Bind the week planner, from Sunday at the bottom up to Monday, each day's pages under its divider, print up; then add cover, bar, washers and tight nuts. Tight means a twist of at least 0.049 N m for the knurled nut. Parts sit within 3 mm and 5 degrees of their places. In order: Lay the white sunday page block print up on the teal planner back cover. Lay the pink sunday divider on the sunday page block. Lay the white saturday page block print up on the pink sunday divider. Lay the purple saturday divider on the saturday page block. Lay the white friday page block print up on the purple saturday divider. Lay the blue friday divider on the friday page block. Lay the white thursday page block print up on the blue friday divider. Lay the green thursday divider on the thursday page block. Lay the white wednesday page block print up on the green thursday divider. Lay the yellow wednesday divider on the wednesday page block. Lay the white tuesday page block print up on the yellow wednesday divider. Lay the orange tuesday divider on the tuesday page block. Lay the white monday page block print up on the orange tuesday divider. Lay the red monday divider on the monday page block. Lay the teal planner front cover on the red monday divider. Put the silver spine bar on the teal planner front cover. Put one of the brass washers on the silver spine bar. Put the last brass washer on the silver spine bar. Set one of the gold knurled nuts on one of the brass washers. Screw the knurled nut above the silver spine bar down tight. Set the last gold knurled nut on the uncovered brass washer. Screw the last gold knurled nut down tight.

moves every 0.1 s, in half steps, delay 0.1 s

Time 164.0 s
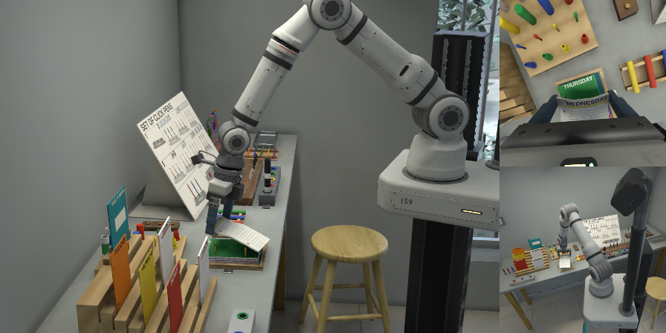C519 R482671632484599499537507593095e546538642

R506508507503512485500
R503504503502506491500
R502502502501502496500
hold
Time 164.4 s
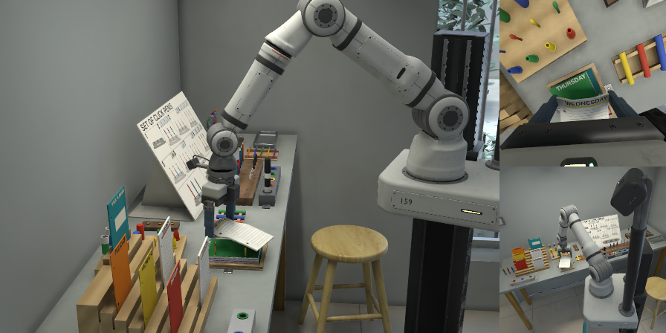C519 R483673633496600502546500589095e543541642

hold
hold
R495500497498496500500
R490500494496492501500
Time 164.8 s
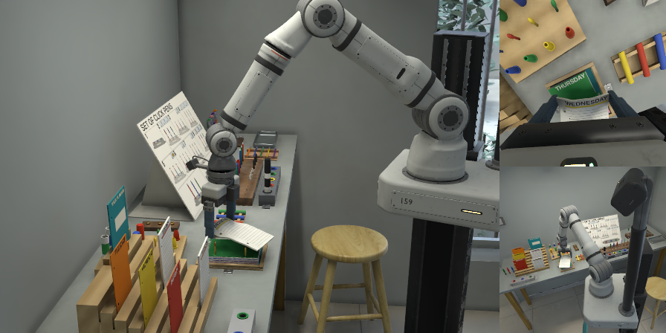C519 R483673633497600502546500589095e543541642

R487502489494484501500
R482504484490476502500
R481504482490474502500
R481504482490474502500
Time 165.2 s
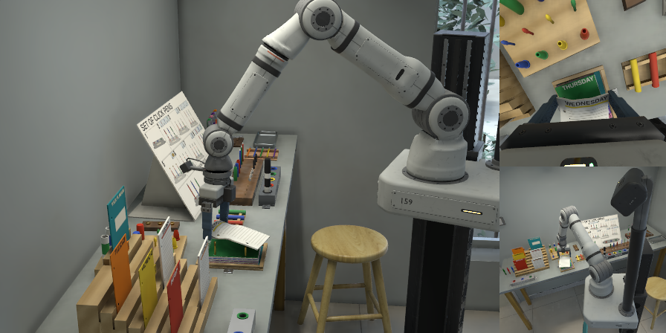C519 R480674631496600496533506594095e542543642

R484502485492480502500
R490502492494488501500
R495506495495490495500
R500510498497490488500
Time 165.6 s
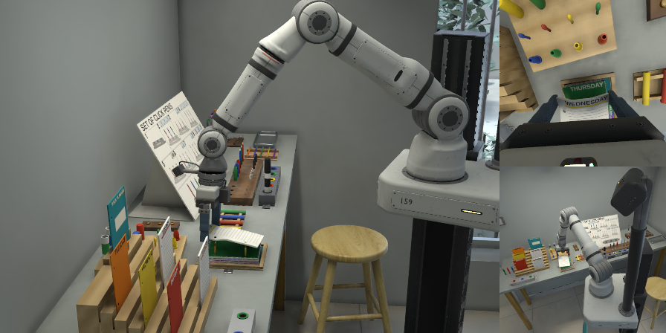C519 R477675628496599490521511597095e540545642

R498514498497492486500
R498512498497492488500
R498510500499492494500
R498506498500490500500
